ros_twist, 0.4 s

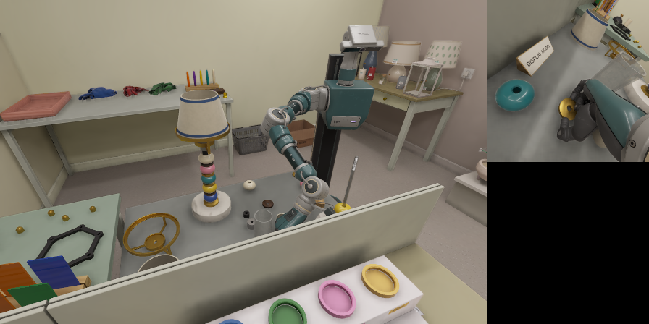R 716 -280 -4, 16 7 -98, 43 -90 0, 24, tips 16 20 106, 16 74 107, 6 43 73, -10 40 64, -21 39 58. Base. Camera 1259 -374 659, -85 -9 -52, -9 100 -1

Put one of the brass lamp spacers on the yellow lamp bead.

twist: {linear: {x: 0.000, y: 0.000, z: 0.014}, angular: {x: 0.00, y: 0.00, z: 0.00}}
gripper: {position: 0.009}
thumb: {thumb_x: 0.001, thumb_y: 0.011, thumb_z: -0.003}
index: {index_x: 0.002, index_y: -0.005, index_z: -0.003}
middle: {middle_x: 0.000, middle_y: 0.000, middle_z: -0.007}
ring: {ring_x: 0.000, ring_y: 0.000, ring_z: -0.008}
little: {little_x: 0.001, little_y: 0.003, little_z: -0.006}
cmd_vel: {linear: {x: 0.000, y: 0.000}, angular: {z: 0.000}}
